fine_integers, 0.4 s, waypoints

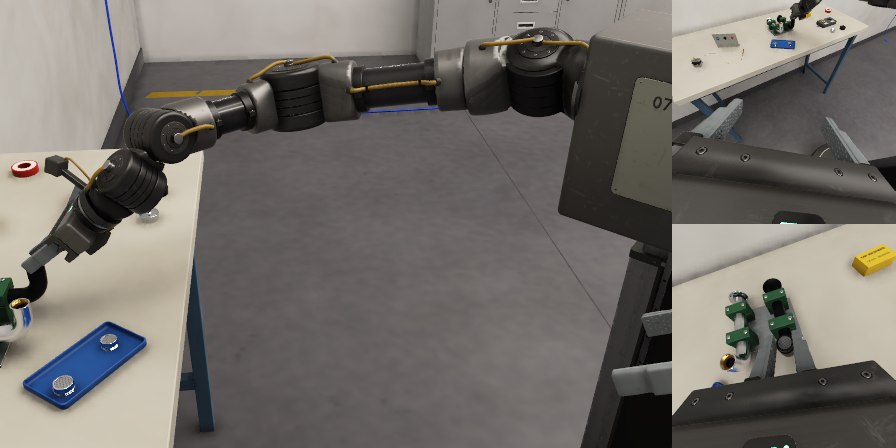R 630 -771 103, 50 -60 -62, -77 -64 -1, 23. L 511 56 298, 18 -82 -54, -98 -10 -18, 110. Camera 1054 146 717, -67 -53 -52, -63 78 1
63004,-77087,10292,22972,-10884,11106,2305,51064,5593,29808,16793,-16788,10943,11000

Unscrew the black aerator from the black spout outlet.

63009,-77366,10277,27269,-3206,13049,0,51169,5529,29738,16801,-16792,10930,11000
